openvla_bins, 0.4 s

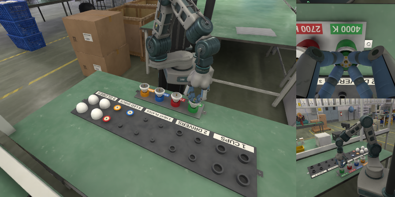R 240 -3 739, 3 75 66, 29 62 -73, 19, tips 0 -18 156, 20 0 156, 0 20 156, -19 0 156. Base. Camera 575, -3 -75 -66

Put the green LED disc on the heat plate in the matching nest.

127 125 126 128 128 128 65 128 110 132 147 128 133 128 148 134 109 128 133 128 128 128
